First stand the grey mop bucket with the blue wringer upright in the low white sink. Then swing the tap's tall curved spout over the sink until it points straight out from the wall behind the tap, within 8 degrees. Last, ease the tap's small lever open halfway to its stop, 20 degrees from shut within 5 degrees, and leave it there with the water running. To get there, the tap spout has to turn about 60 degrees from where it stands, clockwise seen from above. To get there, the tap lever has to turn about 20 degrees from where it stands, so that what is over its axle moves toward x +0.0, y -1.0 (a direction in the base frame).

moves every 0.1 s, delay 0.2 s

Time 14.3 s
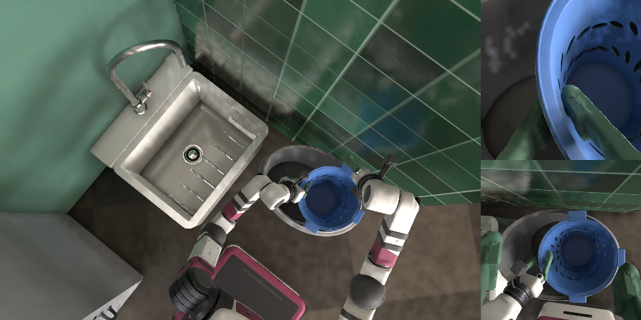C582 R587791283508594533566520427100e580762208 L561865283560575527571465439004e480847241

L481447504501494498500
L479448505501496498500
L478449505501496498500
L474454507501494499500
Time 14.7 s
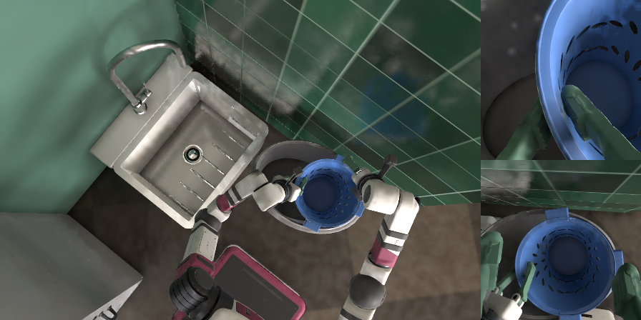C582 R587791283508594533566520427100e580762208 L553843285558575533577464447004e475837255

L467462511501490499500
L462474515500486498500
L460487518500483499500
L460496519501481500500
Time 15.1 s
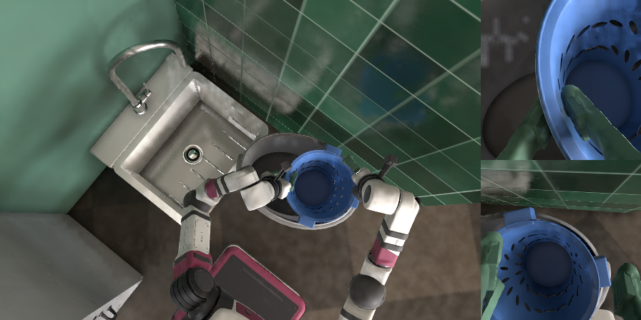C582 R587791283508594533566520427100e580762208 L540825288554575540582464456004e464823266

L460499518501481499500
L460498518500482499500
L459497518500482500500
L459497518500481500500
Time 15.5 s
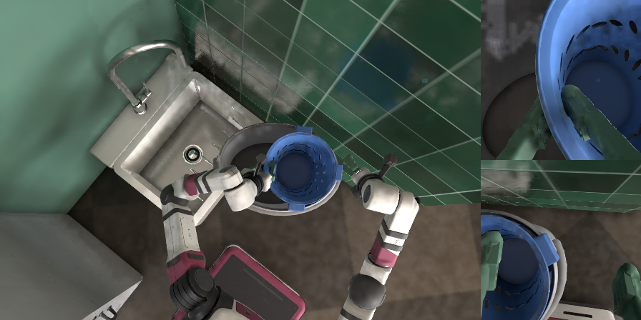C582 R587791283508594533566520427100e580762208 L522824296541574553591464480004e448815266

L460498517500481499500
L460498517500481499500
L459497517501481500500
L460497516501482500500
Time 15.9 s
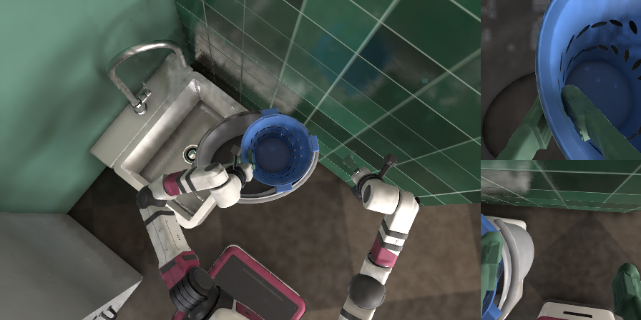C582 R587791283508594533566520427100e580762208 L504825304524575562593464507004e434804264

L461497516501482500500
L462497515500483500500
L466497513501485500500
L474497510501487499500
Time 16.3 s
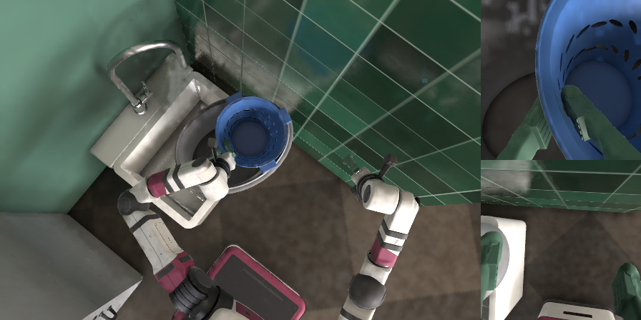C582 R586791283508594533566520427100e580762208 L486825312505575566588465533004e426793260

L482496507501491499500
L490496503501495499500
L497497500501498500500
hold
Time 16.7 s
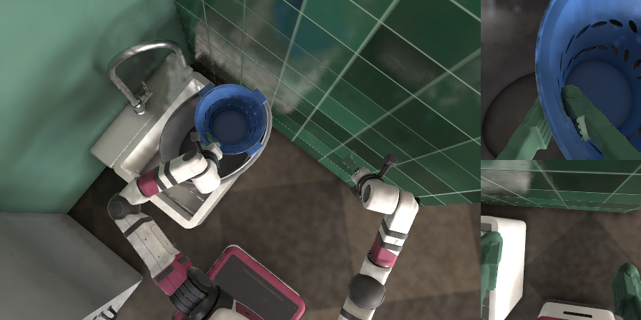C582 R586791283508594533566520427100e580762208 L475825316494575566581465547004e423789258

hold
hold
L503503497
L506510496500501499500
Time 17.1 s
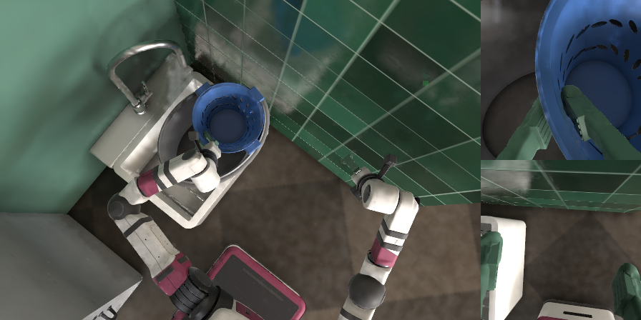C582 R587791283508594533566520427100e580762208 L475825316493575566580465548004e423790258

L504512498
L500510499500500498500
L495507501499500496500
L492504503498500494500
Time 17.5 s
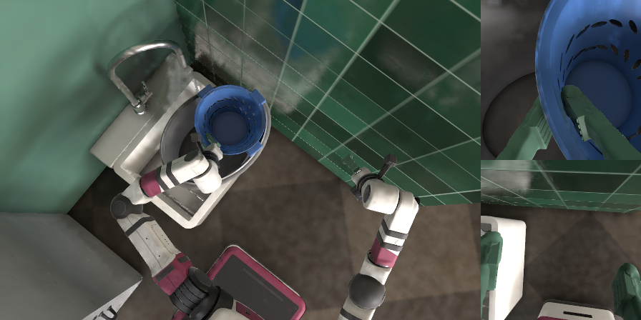C582 R587791283508594533566520427100e580762208 L476830316494575566581465548004e424795258

L490502504499500495500
L491502503499500496500
L494500501
hold
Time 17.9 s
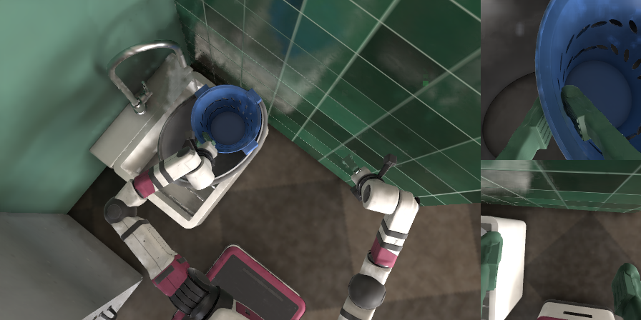C582 R586791283508594533566520427100e580762208 L473834317499577563579461548004e420789255

L501496499501499499500
hold
hold
L501499500501500500540
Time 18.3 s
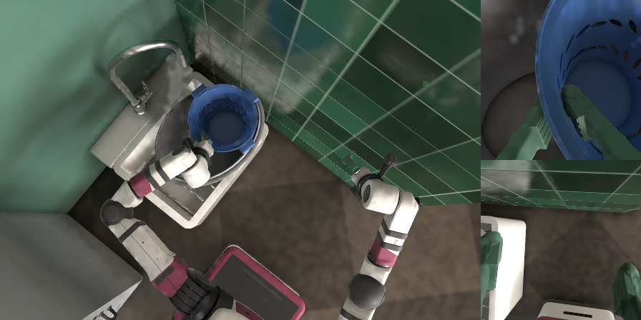C582 R586791283508594533566520427100e580762208 L471834317499578563578461549004e419788255

L501498500501500500540
L500498499500500499540
L500498499500500499540
L500500499500500500540
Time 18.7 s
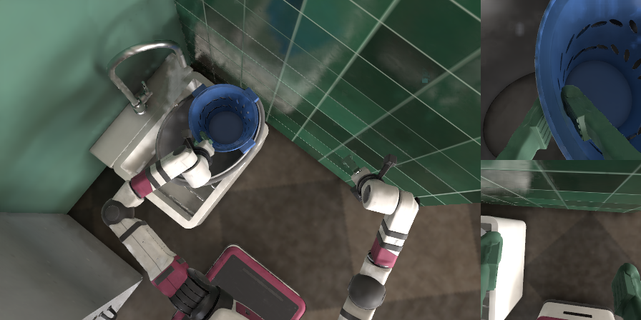C582 R586791283508594533566520427100e580762208 L472834318499578563578461549007e420789255

L500501500500500500535
hold
hold
hold
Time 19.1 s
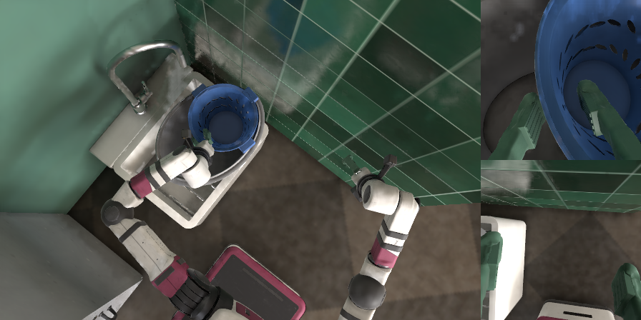C582 R587791282508594533566520427100e580763208 L472834318499578563578461549045e420789255

hold
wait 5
L499500500
hold
L500500500
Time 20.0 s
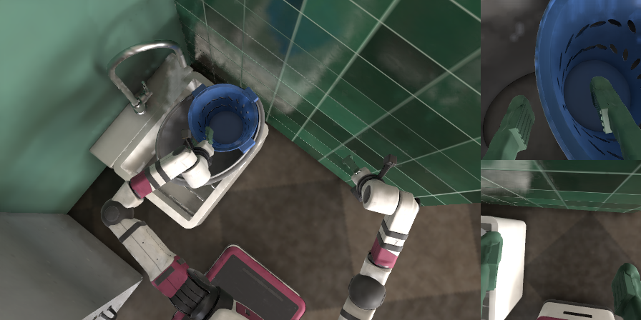C582 R587791282508594534566520427100e580762208 L472834318499578563578461549054e419788255

hold
L500499500500500500504
L500494499
L500489499
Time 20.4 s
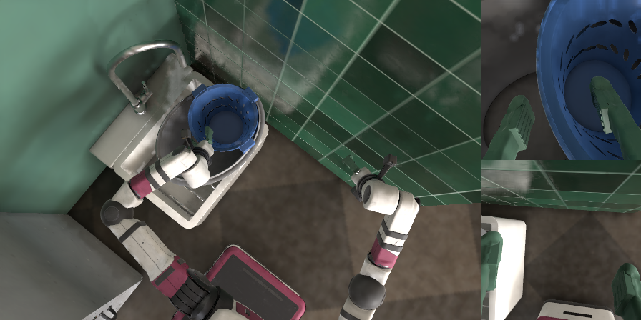C582 R586791282508594534566520427100e580762208 L471834318499578563578461549054e419788255

L501482499
L500476498
L500474498
L500476498
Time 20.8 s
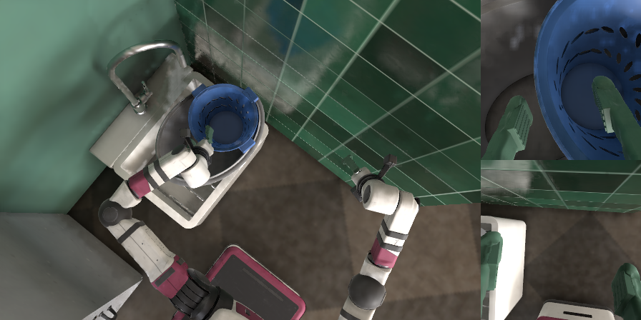C582 R586791283508594533566520427100e580762208 L472827317499578563578461549058e419781254

L500482499
L500487500
hold
L500498500
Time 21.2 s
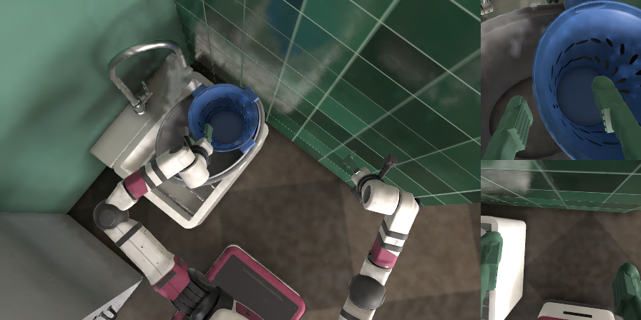C582 R587791282508594534566520427100e580762208 L472818316499578563578461549058e420772253

hold
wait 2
R500495500e500495500 L500495499e500494500
R500487500e500486500 L500487499e500486500
R500479499e499477499 L500479500e500479500
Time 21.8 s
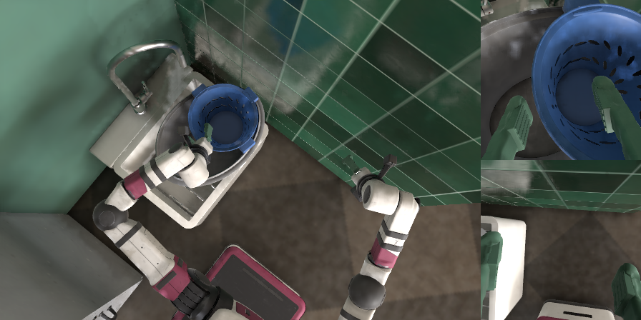C582 R587791282508594533566520427100e580762208 L472817317499578563578461549058e420771253

R500475499e497471498 L500475500e500476499
R500477500e497473499 L500477500e500478499
R500480500e500479500 L500481500e500481500
R500486500e503490502 L500486500e499485501
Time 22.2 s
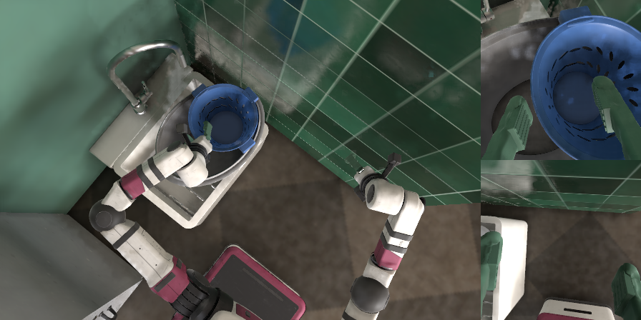C582 R586781282508594533566520427100e579750208 L472808316499578563578461549058e420761253

R500494500e504499502 Le499492501
Re503502501
hold
hold
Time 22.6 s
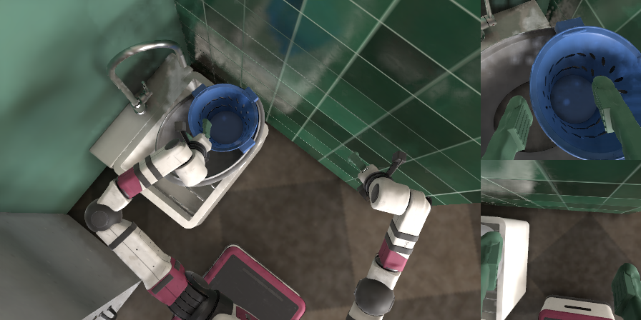C582 R586777282508594533566520427100e580748208 L471803316499578563578461549058e420757253

hold
L499499506502501502500
L497501513503503504500
L494504521504504507500
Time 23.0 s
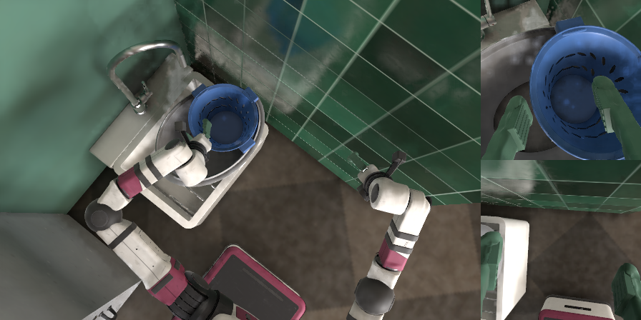C582 R586776282508594534566520427100e580748208 L471803318499577564579462547058e420759254

L492505528506505510503
L491506533507506512503
L490506538509507513503
L489506540509508513503
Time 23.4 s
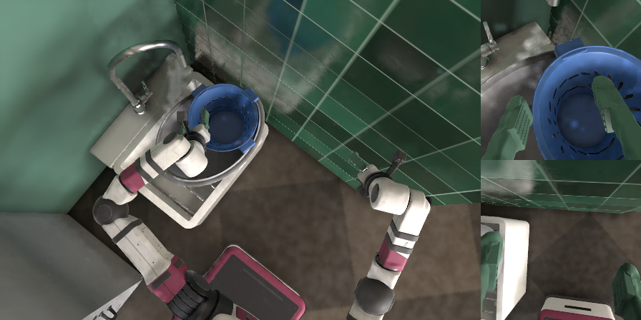C582 R586777282508594534566520427100e580748208 L468806329494572569587470539058e422771257

R500500500 L489506540509508513497
L490505540510508514500
L490506539510508514500
L490505534508507512500
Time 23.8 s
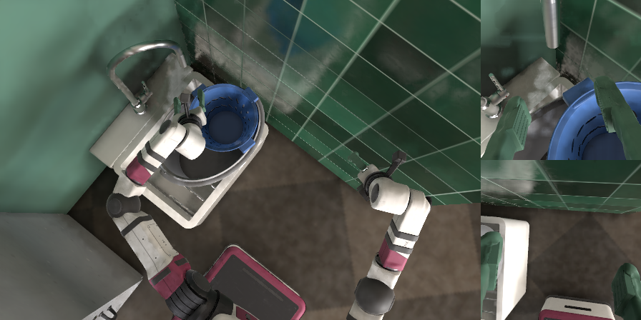C582 R586777282508594534566520427100e580748208 L463809347489561579596485525061e427782261

L492504529507506510500
L494502521506504508500
L496501514505503505500
L498500507
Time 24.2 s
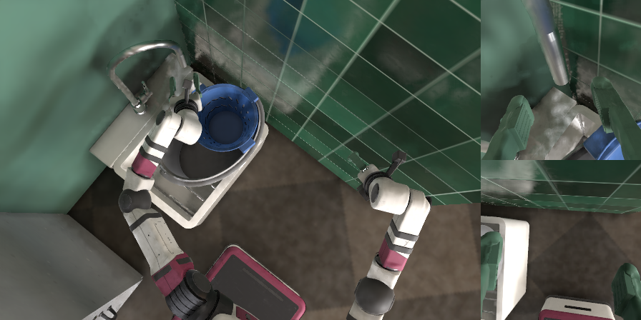C582 R586777283508594534566520427100e580748208 L459811359488552585599498515055e433788263

hold
L500499500
hold
L500500501500500500497
L499501506
